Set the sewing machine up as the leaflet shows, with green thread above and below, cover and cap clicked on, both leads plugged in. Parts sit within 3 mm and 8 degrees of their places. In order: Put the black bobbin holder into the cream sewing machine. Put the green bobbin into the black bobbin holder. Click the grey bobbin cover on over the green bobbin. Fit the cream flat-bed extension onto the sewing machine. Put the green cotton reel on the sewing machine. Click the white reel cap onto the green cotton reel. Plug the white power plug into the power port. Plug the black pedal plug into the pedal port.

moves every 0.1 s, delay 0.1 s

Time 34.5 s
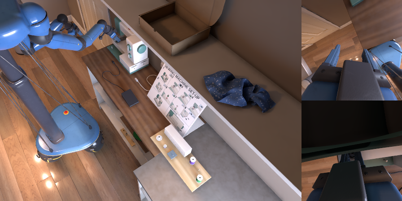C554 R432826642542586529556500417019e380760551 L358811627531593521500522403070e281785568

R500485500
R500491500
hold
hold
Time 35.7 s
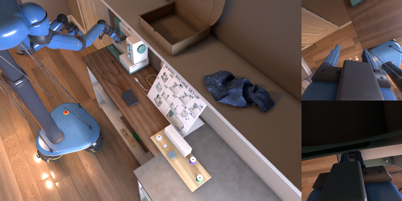C554 R432826642542586529556500417019e380760551 L358811627531593521500522403070e281785568

R499503499
R499497499
R500490499
R501485500
R500485500
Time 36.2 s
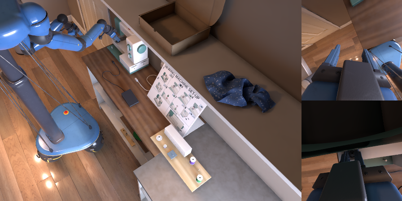C554 R432824642542586529556500417019e380761550 L359811627531593521500522403070e281785568

R499491500
hold
hold
hold
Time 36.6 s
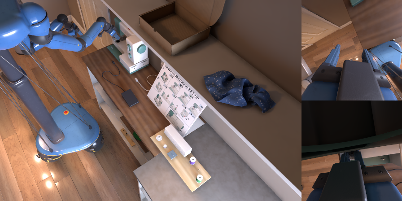C554 R432820642542586529556500417019e380761550 L358811627531593521500522403070e281785568

R501508499
R501515499
R500515500501499500500
R500511500
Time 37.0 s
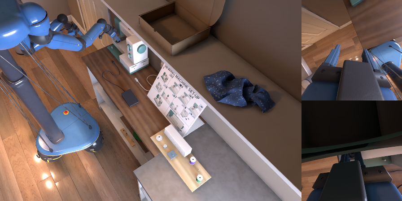C554 R432824641542586529556500417019e380760551 L359811627531593521500522403070e281785568

R500507499
hold
hold
hold
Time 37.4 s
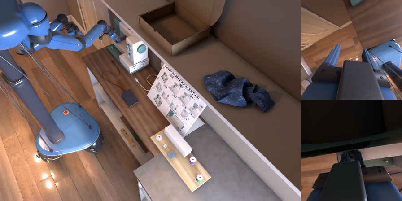C554 R432826642542585530557501418019e380760551 L358811627531593521500522403070e281784568

R500497499
R500490499
R500485501
R499486500
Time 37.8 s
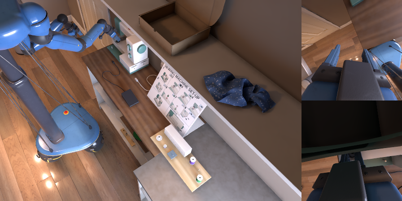C554 R432823642542586530557501418019e380761550 L359811627531593521500522403070e281785568

R499491500
hold
R500499500
hold
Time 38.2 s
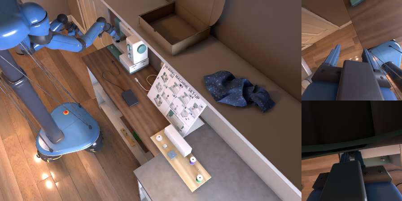C554 R432820642542586530557501418019e380761550 L358811627531593521500522403070e281785568

R500501500
R500506500
R499511500
R499512500
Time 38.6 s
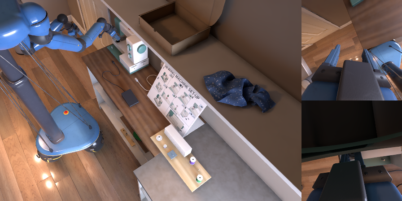C554 R432822642542586530557501418019e380761550 L359811627531593521500522403070e281785568

R500509500
R500505500
hold
hold
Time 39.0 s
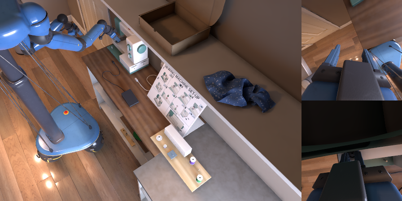C554 R432826642542586530557501418019e380761550 L359811627531593521500522403070e281785568

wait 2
R500500501
hold
R500499500
hold
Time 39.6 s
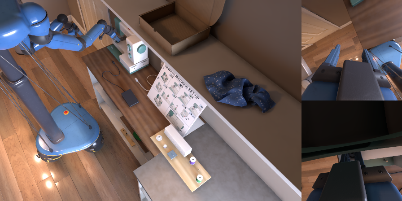C554 R432826642542586530557501418019e380760551 L359811627531593521500522403070e281785568

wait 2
R500501500
R500503500
R500504500
hold
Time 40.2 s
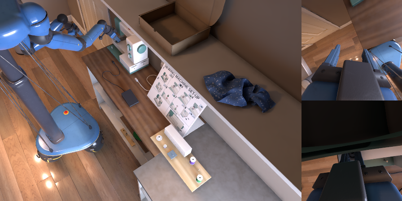C554 R432826642542586530557501418019e380760551 L359811627531593521500522403070e281785568

hold
R500501499500500500510
R500501499500501500506
hold
hold
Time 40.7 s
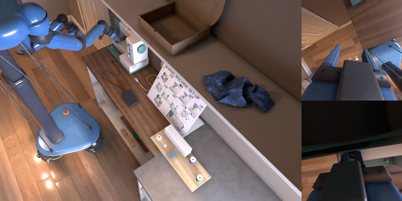C554 R432827642542586530556501417024e380760551 L358811627531593521500522403070e281785568

hold
hold
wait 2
R496491498
R490482494
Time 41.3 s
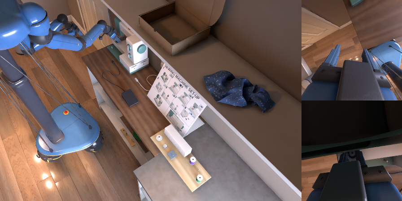C554 R432827642542586530556501417025e380760551 L359811627531593521500522403070e281785568

R483479488500499500500
R476484481
R472489475500496500500
R471494470500493500505
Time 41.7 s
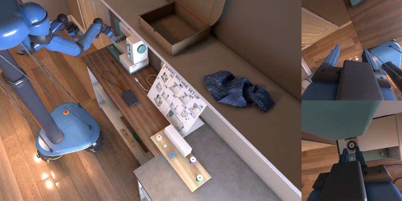C554 R426820638542586530557501418025e375767543 L359811627531593521500522403070e281785568

R471498464499489500500
R472501461499485500508
R473503460500484500500
R474502461500485500500
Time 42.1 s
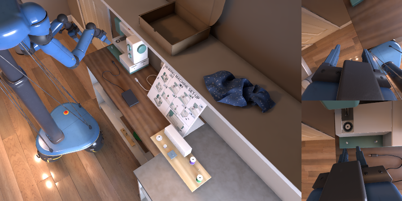C554 R412818621536586536570500428033e368778525 L359811627531593521500522403070e281785568

R478501468500488500500
R484502477499492500500
R492502489499495500500
R498501497500498500503
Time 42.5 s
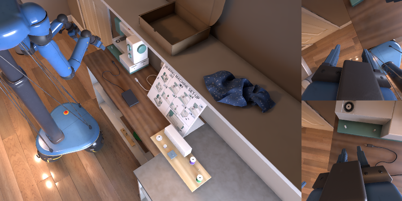C554 R403818607529586542581500442033e363783508 L358811627531593521500522403070e281785568

hold
hold
R500499500
hold
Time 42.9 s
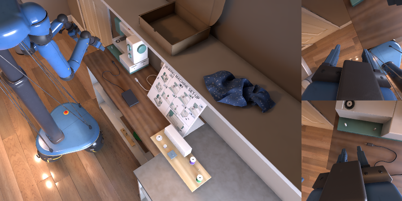C554 R402819607529586542583500444036e363783507 L359811627531593521500522403070e281785568

hold
hold
B500498499
B501494497
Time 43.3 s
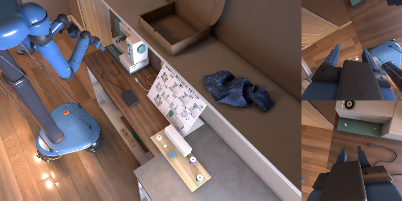C554 R402818606529586542582500443036e363783507 L359811627531593521500522403070e281785568

B501489493
B501483489
B502476485
B502471482
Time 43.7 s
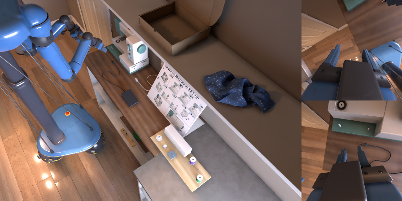C554 R407818602530586541581500442036e366783503 L364811623532593520498522402070e286785566

B502466479
B503460475
B503455472
B503452470
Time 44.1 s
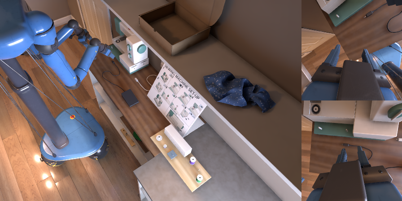C554 R424818585532586539577500437036e376783489 L382811609533593518492522403070e301785557

B503448467
B503444465
B503441463
B503438461
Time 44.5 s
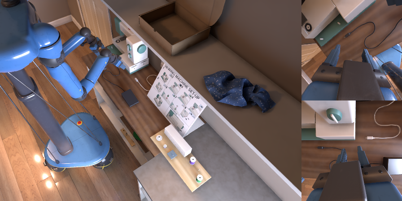C554 R447818557536586536571500429036e390783466 L408811585534593515482522404070e321785541

B503436460
B504435459
B504433458
B503433458
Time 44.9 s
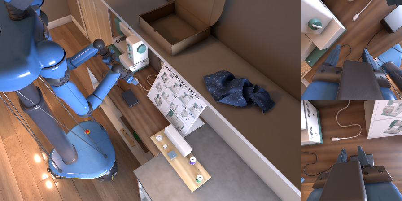C554 R474818515541586531560500420036e403783437 L440811548536593510469522408070e345785520

B503433458
B504434459
B504435460
B503437460
